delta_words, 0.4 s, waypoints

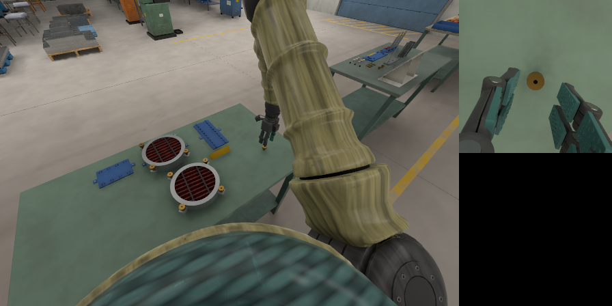R 213 688 697, 0 100 0, 72 0 69, 48. Base. Camera 778, 0 76 65, 100 0 0

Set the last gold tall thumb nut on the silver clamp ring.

R left 1 down 18 close 6 B500500499
